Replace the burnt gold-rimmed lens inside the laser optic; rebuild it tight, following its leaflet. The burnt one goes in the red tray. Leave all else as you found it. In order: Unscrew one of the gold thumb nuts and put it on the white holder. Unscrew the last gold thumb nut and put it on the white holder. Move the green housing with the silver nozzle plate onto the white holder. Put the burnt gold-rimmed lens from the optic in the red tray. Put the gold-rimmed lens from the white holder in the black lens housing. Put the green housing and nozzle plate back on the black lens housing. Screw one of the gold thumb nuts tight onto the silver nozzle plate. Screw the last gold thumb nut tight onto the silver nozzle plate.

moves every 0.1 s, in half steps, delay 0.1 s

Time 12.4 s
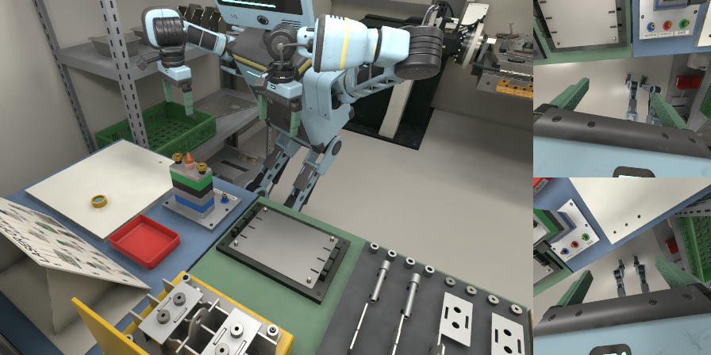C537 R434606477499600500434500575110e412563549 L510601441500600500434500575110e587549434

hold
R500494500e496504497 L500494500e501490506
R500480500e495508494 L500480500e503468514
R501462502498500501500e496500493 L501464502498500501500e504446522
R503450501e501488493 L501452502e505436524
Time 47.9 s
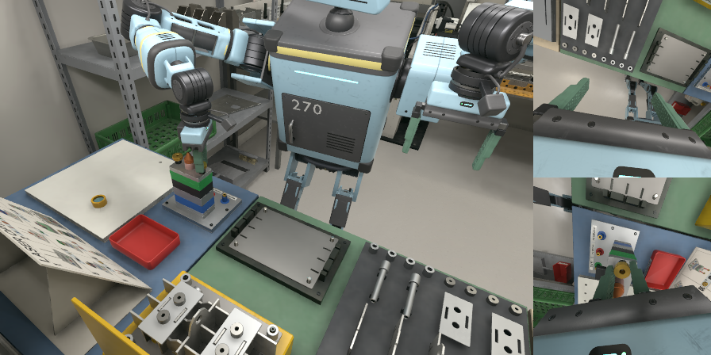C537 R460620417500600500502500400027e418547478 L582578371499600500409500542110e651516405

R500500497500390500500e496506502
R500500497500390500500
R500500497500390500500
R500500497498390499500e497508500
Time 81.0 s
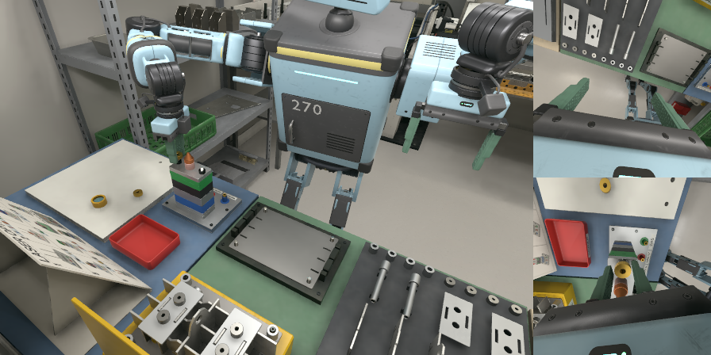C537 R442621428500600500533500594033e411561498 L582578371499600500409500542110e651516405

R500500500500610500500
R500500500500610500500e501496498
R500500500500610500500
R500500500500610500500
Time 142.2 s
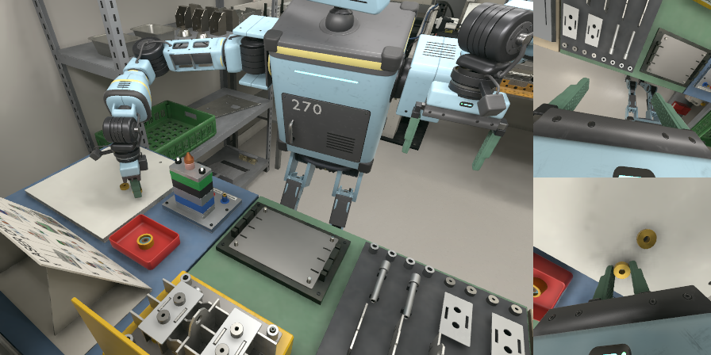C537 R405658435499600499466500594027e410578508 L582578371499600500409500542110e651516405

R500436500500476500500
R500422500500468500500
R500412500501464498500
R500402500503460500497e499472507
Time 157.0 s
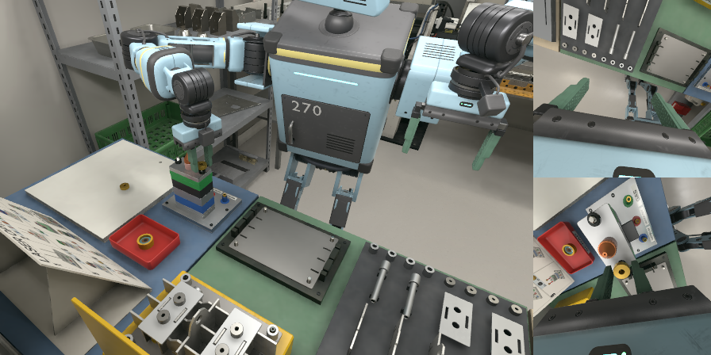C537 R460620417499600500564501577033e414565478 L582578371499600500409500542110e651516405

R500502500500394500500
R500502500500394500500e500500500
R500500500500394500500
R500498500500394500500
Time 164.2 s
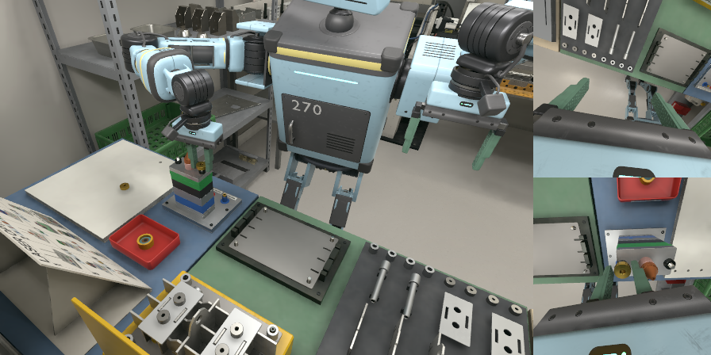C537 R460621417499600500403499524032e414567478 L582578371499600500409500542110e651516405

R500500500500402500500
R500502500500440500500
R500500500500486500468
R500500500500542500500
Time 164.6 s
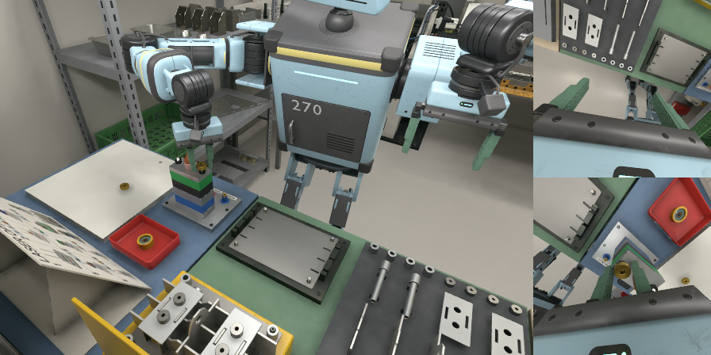C537 R460621417499600500409499460032e414568478 L582578371499600500409500542110e651516405

R500500500500586500500e500494500
R500500500500604500500
R500500500500606500500
R502500501500606500500e501496498
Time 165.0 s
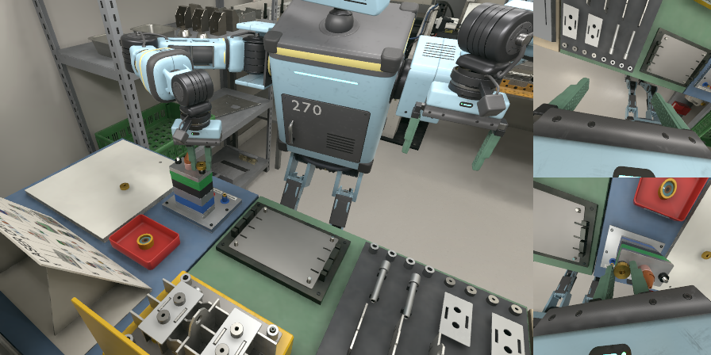C537 R460621417499600500401499511027e414567478 L582579371500600500409500542110e651516405

R502500501500606500500
R502500501500606500500
R502500501500606500500e500494503
R502500501500606500500
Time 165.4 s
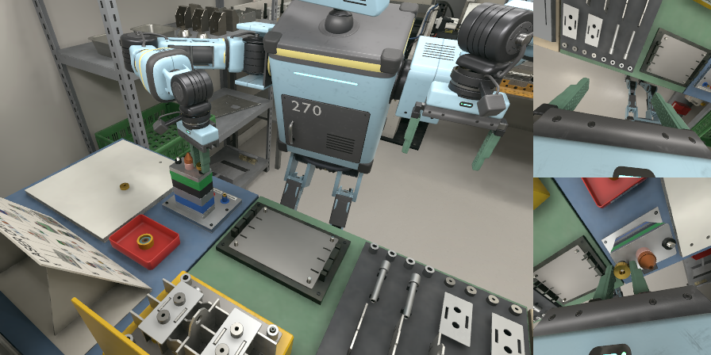C537 R460621417499600500439500579027e413567478 L582578371499600500409500542110e651516405

R503500500500606500500
R503500500502606501500
R503500500502606501500e500494497
R503500500500606500500
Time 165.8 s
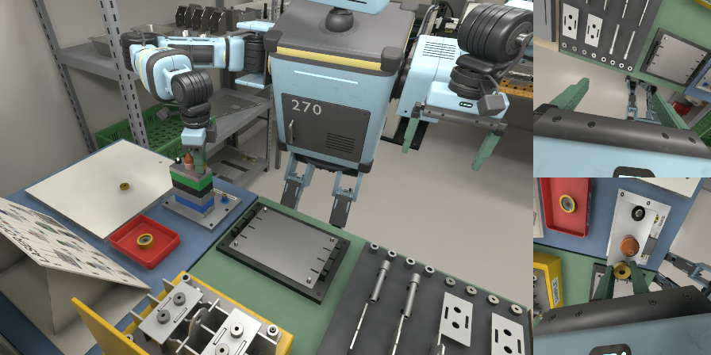C537 R460621417499600500515500599027e414566478 L582578371500600500409500542110e651516405

R501500498500606500500
R501500498500604500500e502496497
R501500498500606500500
R501500498500606500500
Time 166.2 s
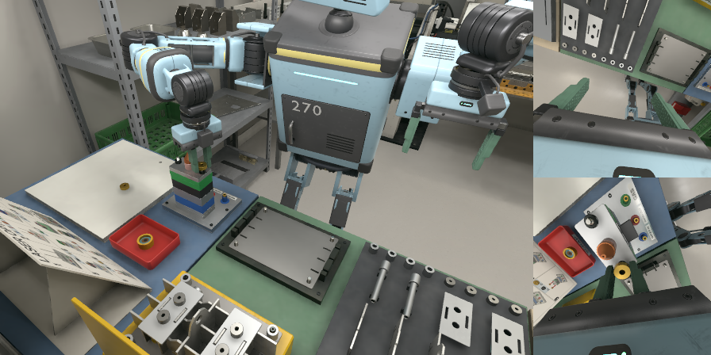C537 R460621417499600500582501558027e414565478 L582578372499600500409500542110e651516405

R501500498500606500500e502494497
R501500498500606500500
R501500498500606500500
R501500498500606500500e502496497
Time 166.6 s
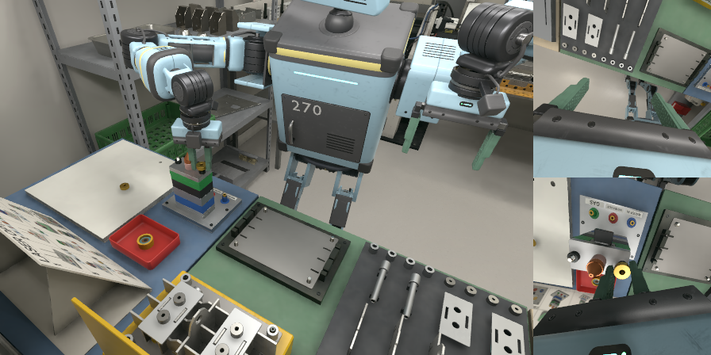C537 R460621417499600500598501481027e414564478 L582578371499600500409500542110e651516405

R501500498500606500500
R501500498500606500500
R500500500502606501500e501492498
R500500500502606501500
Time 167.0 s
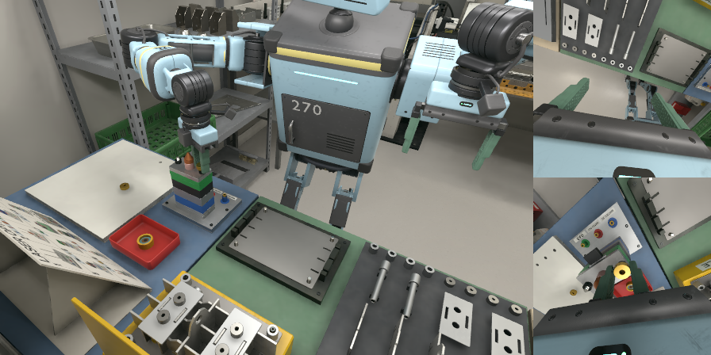C537 R460621417499600500554500416027e414564478 L582578371499600500409500542110e651516405

R500500500502606501500
R500500500502606501500
R500500500500598500500e502494497
R500500500500562500500
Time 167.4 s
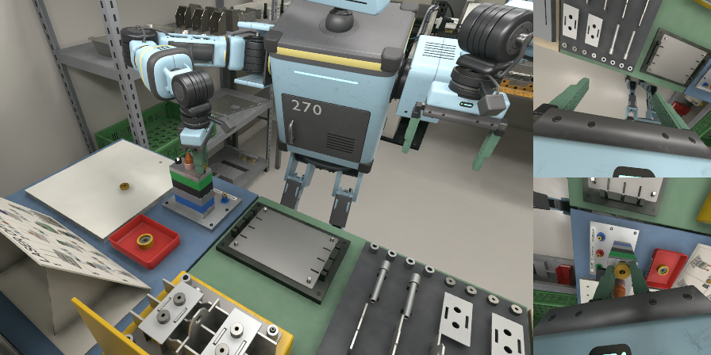C537 R460621417499600500477499403027e414563478 L582578371499600500409500542110e651516405

hold
hold
hold
R500500500500456500510
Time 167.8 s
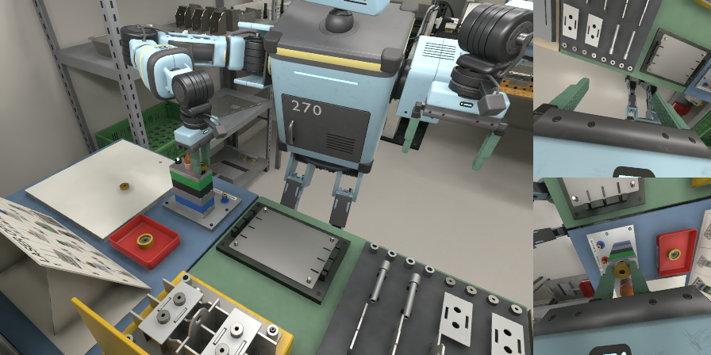C537 R460621417499600500451499413027e414562478 L582578371499600500409500542110e651516405

R500500500500410500506
R500500500500394500500e500500500
R500500500500394500500
R500500500500394500500
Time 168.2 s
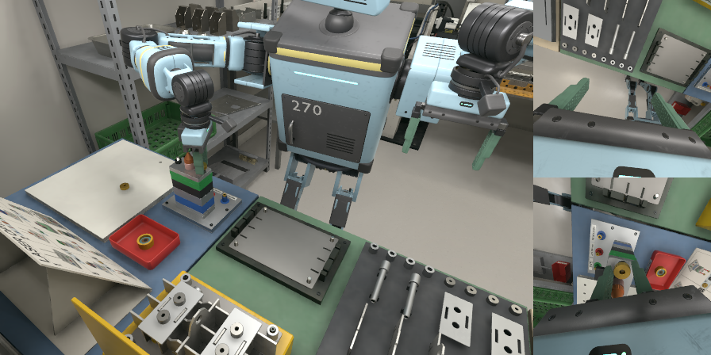C537 R460621417499600500503500400033e414563478 L582578371499600500409500542110e651516405

R500500500500394500500
R500500500500394500500e500500500
R500500500500394500500
R500500500500394500500
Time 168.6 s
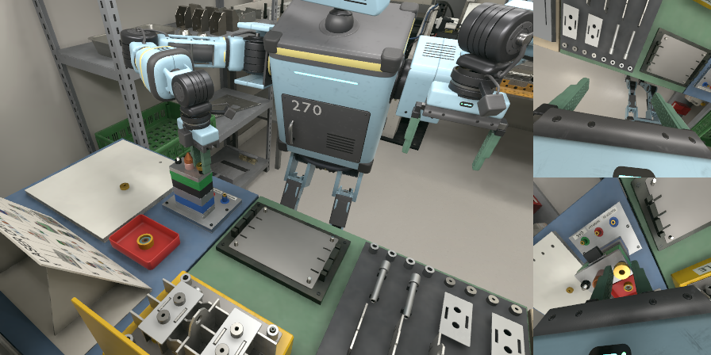C537 R460621417499600500567500426033e414564478 L582578371499600500409500542110e651516405

R500500500500394500500e500500500
R500500500500394500500
R500500500500394500500
R500500500500394500500
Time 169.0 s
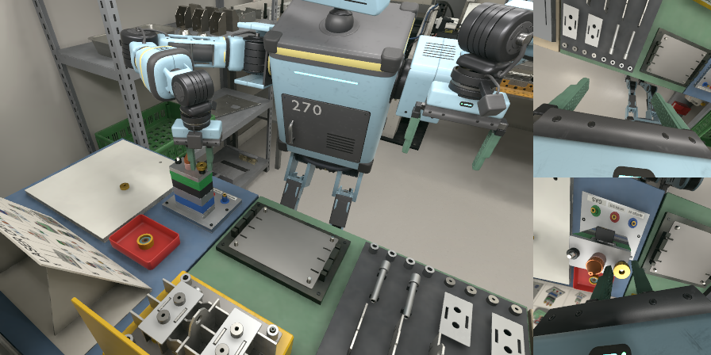C537 R460621417499600500600501507033e414564478 L582578371499600500409500542110e651516405

R500500500500394500500e500500500
R500500500500394500500
R500500500500394500500
R500500500501394498500e500502500
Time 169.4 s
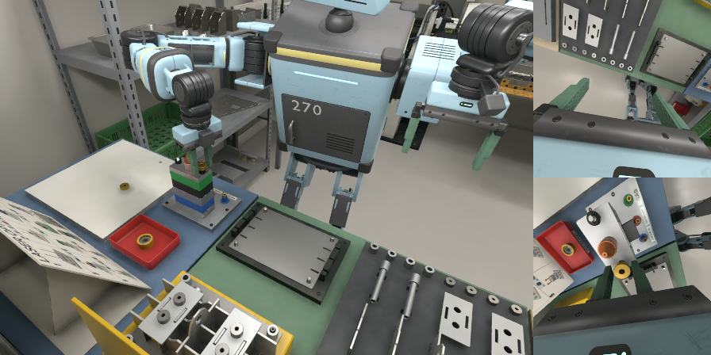C537 R460621417499600500564501577033e414565478 L582578371499600500409500542110e651516405

R498500499501394498500
R500500500500396500500
R500500500500396500500e500500500
R500500500500394500500
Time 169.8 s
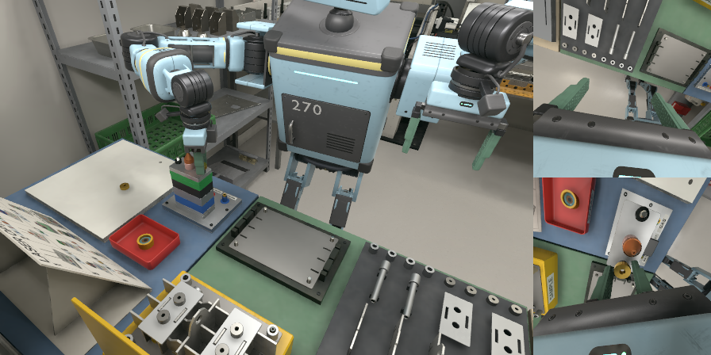C537 R460621417499600500498500600033e414566478 L582578371499600500409500542110e651516405

R500500500500394500500
R500502500500394500500
R500500500500394500500e500498500
R500500500500394500500
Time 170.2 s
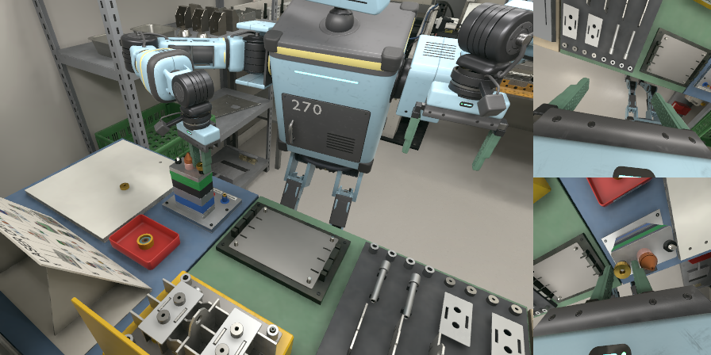C537 R460621417499600500421499561033e414567478 L582578371499600500409500542110e651516405

R500500500500394500500
R500500500500394500500
R500500500500400500500e500498500
R500500500500438500500
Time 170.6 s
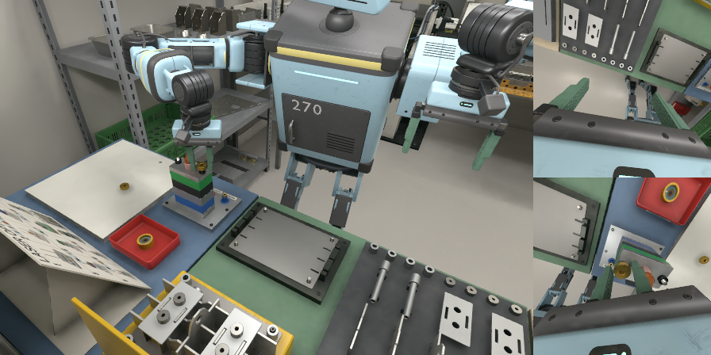C537 R460621417499600500401499484033e414568478 L582578371499600500409500542110e651516405

R500500500500486500467
R500500500500542500500
R500500500500586500500
R502500501500604500500
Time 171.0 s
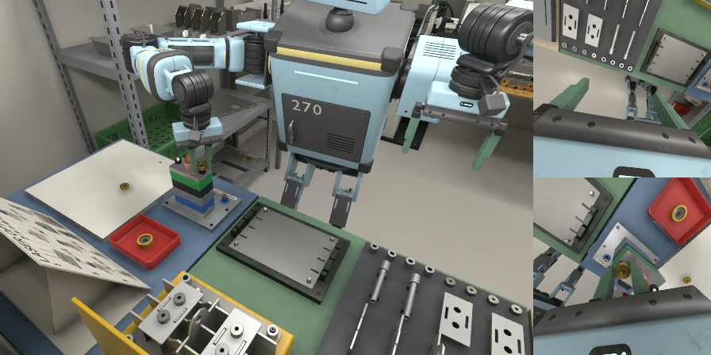C537 R460621417499600500404499471027e414567478 L582578371499600500409500542110e651516405

R502500501500606500500e500492500
R502500501500606500500
R502500501500606500500
R502500501500606500500
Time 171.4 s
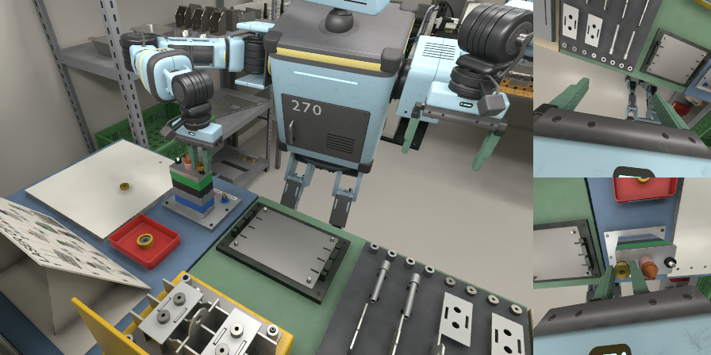C537 R460621417499600500413499549026e414567478 L582579371500600500409500542110e651516405

R502500501500606500500e500496500
R503500500500606500500
R503500500500606500500
R503500500500606500500e500494500
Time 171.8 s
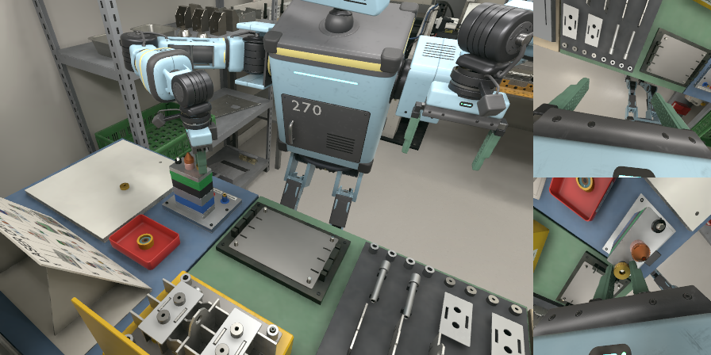C537 R460621417499600500475500597026e414566478 L582578371499600500409500542110e651516405

R503500500500606500500
R503500500500606500500
R503500500500606500500e501494498
R503500500500606500500
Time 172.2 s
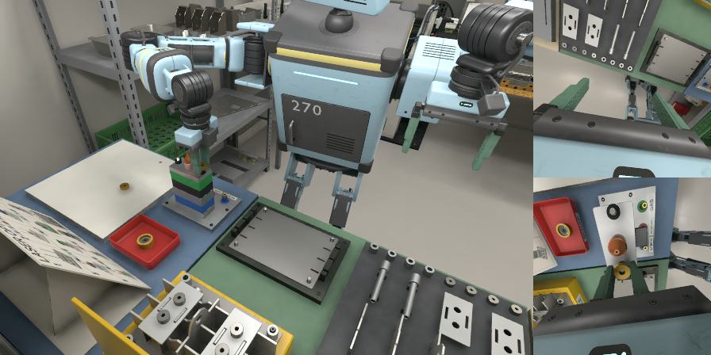C537 R460621417499600500552500585026e414566478 L582578371499600500409500542110e651516405

R503500500500606500500
R501500498500606500500
R501500498500606500500e501494498
R501500498500606500500
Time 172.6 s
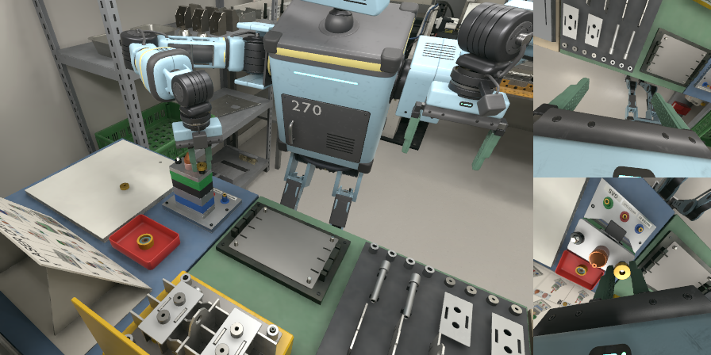C537 R460621417499600500598501521026e414565478 L582578371499600500409500542110e651516405

R501500498500606500500
R501500498500606500500
R501500498500606500500e502494497
R501500498500606500500
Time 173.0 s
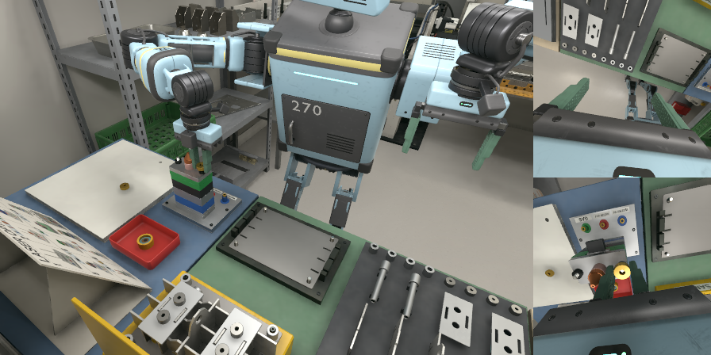C537 R460621417499600500583500444026e414565478 L582578371499600500409500542110e651516405

R501500498500606500500
R500500500502608501500e501492498
R500500500502606501500
R500500500502606501500
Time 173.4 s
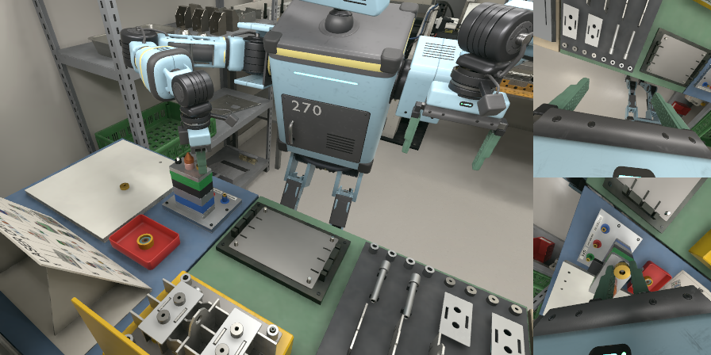C537 R460622417499600500517500401026e414563478 L582578371499600500409500542110e651516405

R500500500502598501500
R500500500500562500500
R500500500500522500500
hold
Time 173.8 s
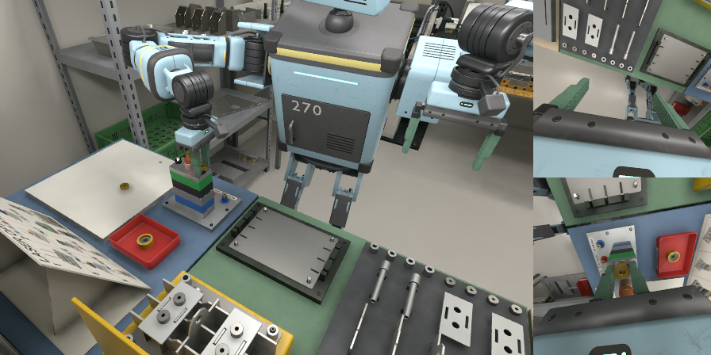C537 R460622417499600500453499412026e414563478 L582578371499600500409500542110e651516405

hold
R500500500500456500510e500496500
R500500500500410500506
R500500500500394500500
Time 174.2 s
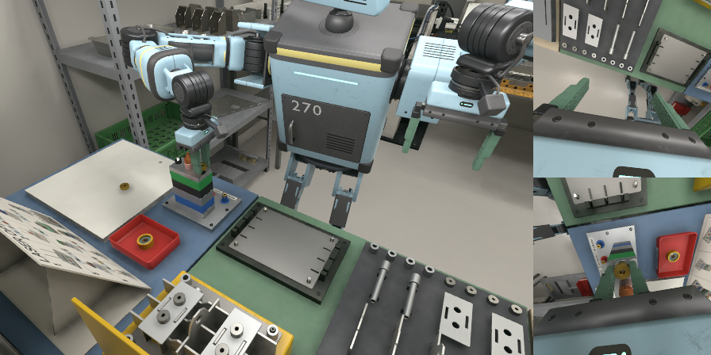C537 R460622417499600500463499407026e414563478 L582578371499600500409500542110e651516405

R500500500500394500500e501502498
R500500500500394500500
R500500500500394500500
R499502502500394500500e501504498
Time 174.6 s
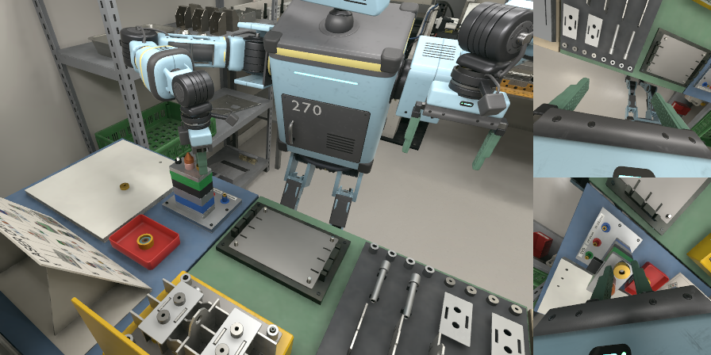C537 R460621417499600500542500409032e414564478 L582578371499600500409500542110e651516405

R500500500500394500500
R500498500500394500500
R500500500500394500500e500498500
R500500500500394500500
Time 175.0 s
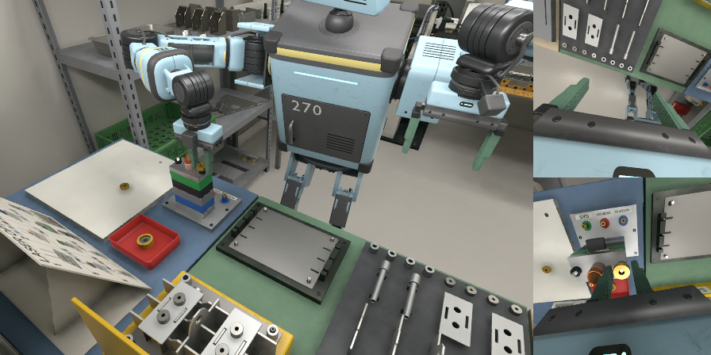C537 R460621417499600500594501467032e414565478 L582578371499600500409500542110e651516405

R500500500500394500500
R500500500500394500500
R500500500501394498500e500500500
R500500500501394498500
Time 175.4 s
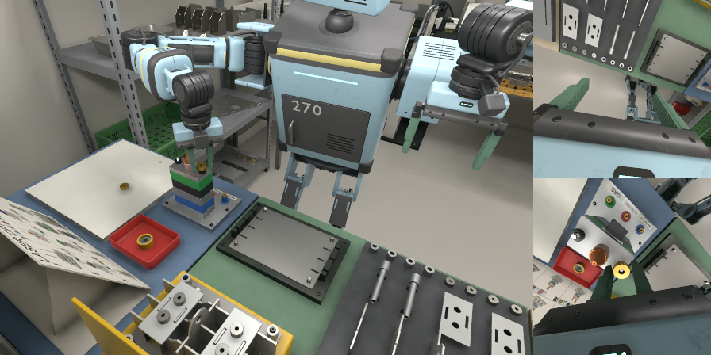C537 R460621417499600500589501546032e414566478 L582578371499600500409500542110e651516405

R500500500500394500500
R500502500500394500500e500502500
R498500499498394499500
R500498500500394500500
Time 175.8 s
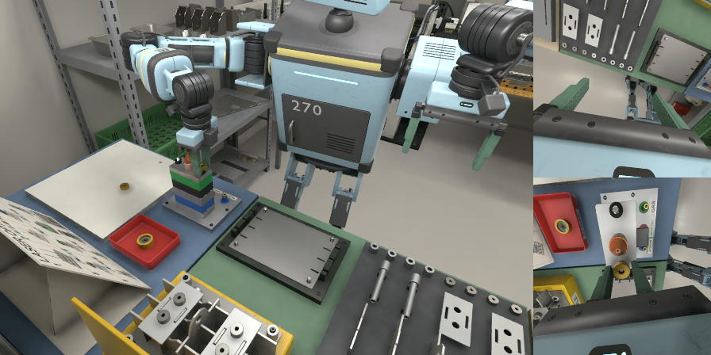C537 R460622417499600500529500596032e414566478 L582578371499600500409500542110e651516405

R500500500500394500500e499500502
R500500500500394500500
R500500500500394500500
R500502500500394500500
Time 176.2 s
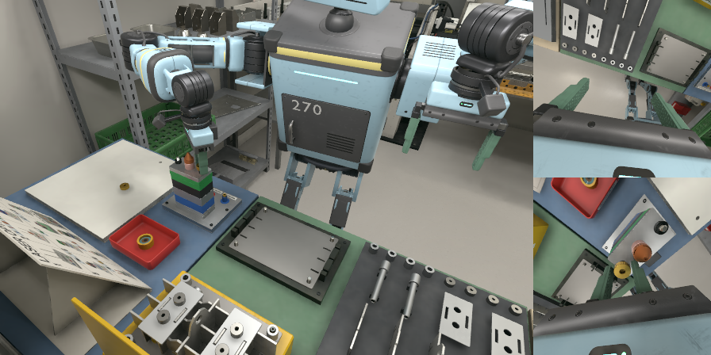C537 R460621417499600500451500587032e414566478 L582578371499600500409500542110e651516405

R500500500500394500500e500500500
R500500500500394500500
R500500500500394500500
R500500500500394500500e501500498
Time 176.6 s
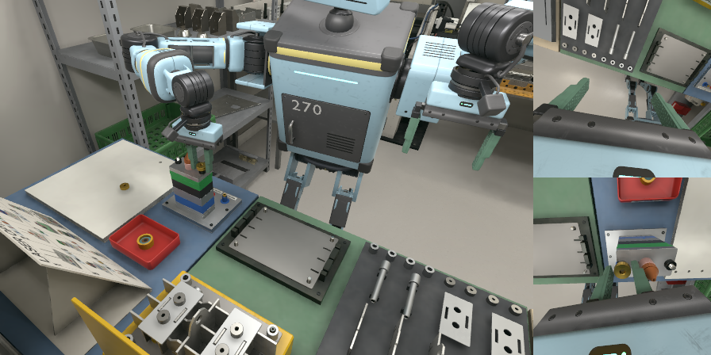C537 R460622417499600500403499524032e414567478 L582578371499600500409500542110e651516405

R500500500500402500500
R500500500500438500500
R500500500502486501468
R500500500502542501500
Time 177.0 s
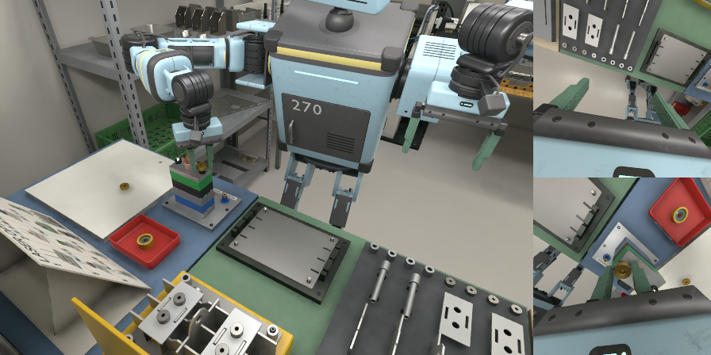C537 R460622417499600500409499459032e414568478 L582578371499600500409500542110e651516405

R502500501500584500500
R502500501500602500500e499494502
R502500501500606500500
R502500501500608500500
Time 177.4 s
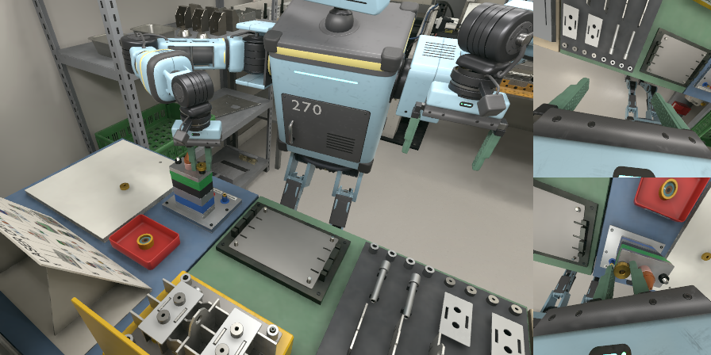C537 R460622417499600500400499509027e414567478 L582578371500600500409500542110e651516405

R503500500500608500500e500496500
R503500500500606500500
R503500500500604500500
R503500500500606500500e501496498
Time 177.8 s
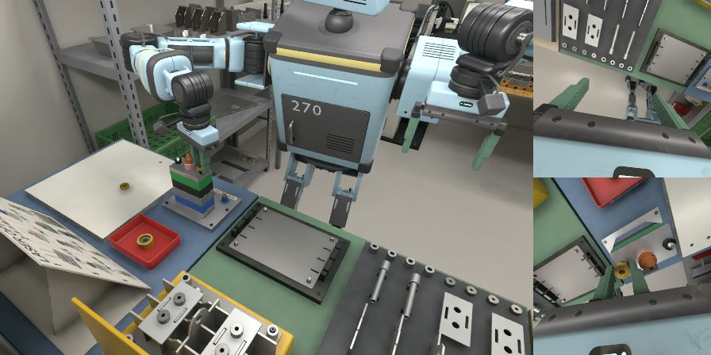C537 R460622417499600500439500579027e414567478 L582578371499600500409500542110e651516405

R503500500500606500500
R503500500500606500500
R503500500500606500500e502496497
R503500500500606500500
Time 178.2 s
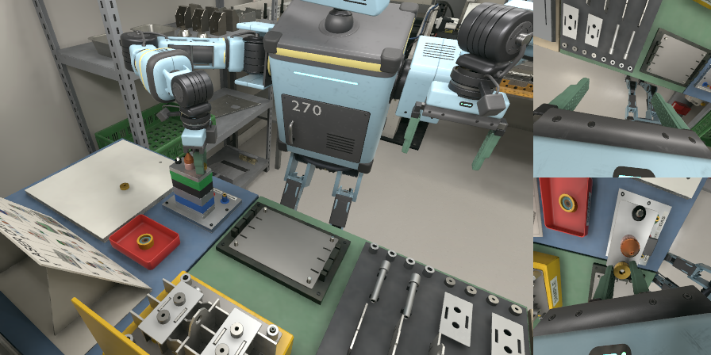C537 R460622417499600500515500599027e414566478 L582578371499600500409500542110e651516405

R503500500500606500500
R503500500502606501500e501496496
R503500500502606501500
R503500500500606500500
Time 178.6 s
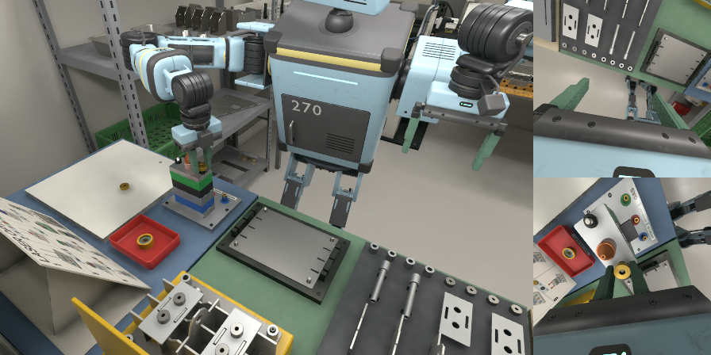C537 R460622417499600500581501558027e414565478 L582578371500600500409500542110e651516405

R501500498500606500500e500490503
R501500498500608500500
R501500498500608500500
R502500501500608500500
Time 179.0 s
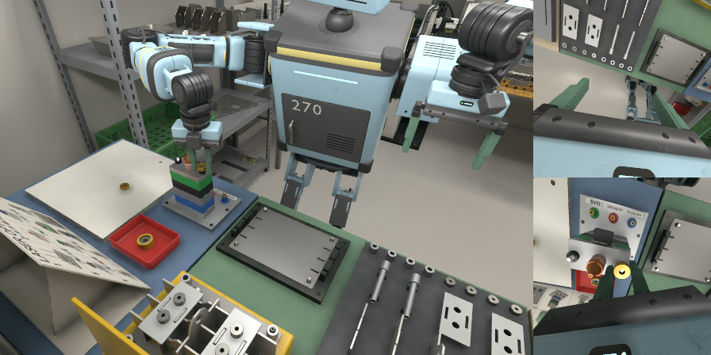C537 R460622417499600500598501482027e414564478 L582578371499600499409500542110e651516405

R502500501500608500500
R503500500500608500500e501494498
R501500498500610500500
R501500498500610500500
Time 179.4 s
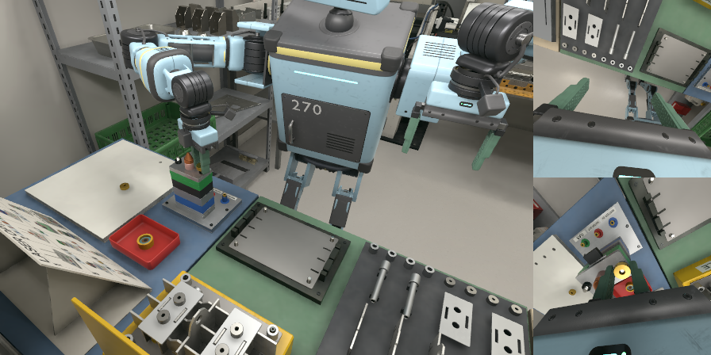C537 R460622417499600500555500417028e414564478 L582578371499600500409500542110e651516405

R500500500500608500500e502496497
R500500500500608500500
R500500500500600500500
R500500500502564501500
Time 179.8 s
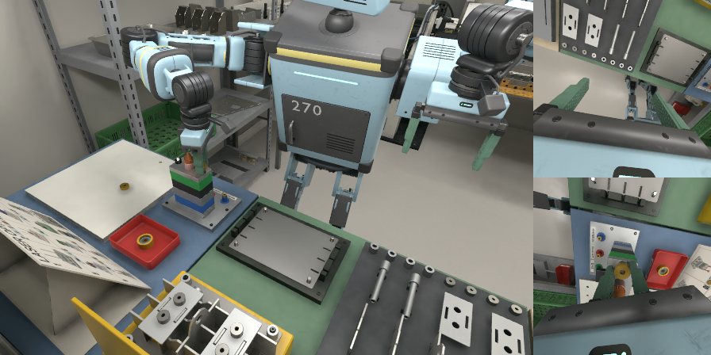C537 R460622417500600500478500402027e414563478 L582579371499600500409500542110e651516405

R500500500502524501500
R500500500500506500500
hold
hold
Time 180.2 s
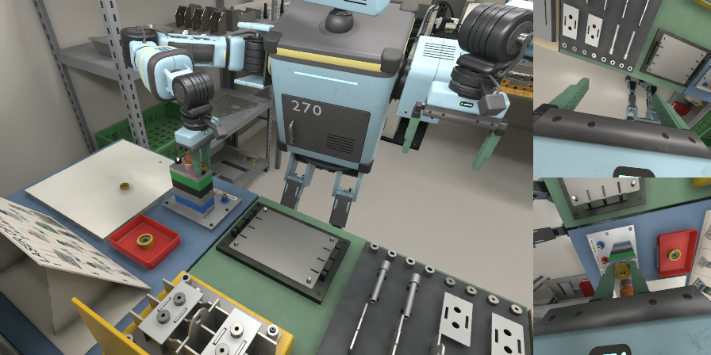C537 R460622417499600500452500413027e414563478 L582578371499600500409500542110e651516405

R500500500500514500500
R500500500500526500500
R500500500500518500500e500490503
hold
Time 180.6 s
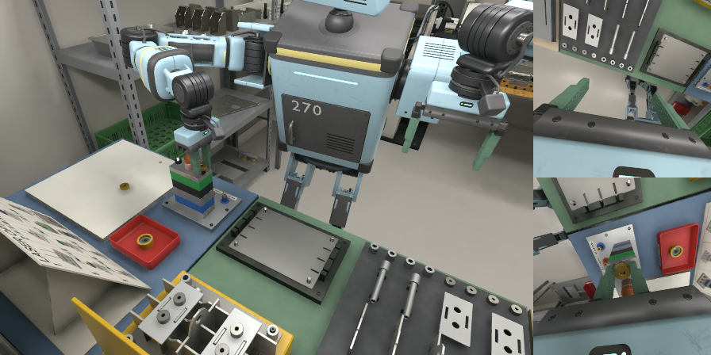C537 R460622417499600500443500418027e414563478 L582578371499600500409500542110e651516405

hold
R499500502500502500500
R499500502500502500510
R499500502500502500508
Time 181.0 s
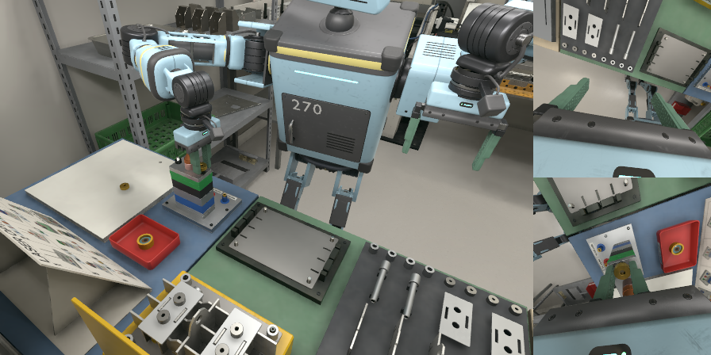C537 R460622417499600500442499419026e414562478 L582579371500600500409500542110e651516405

R500500500
hold
hold
R500492500
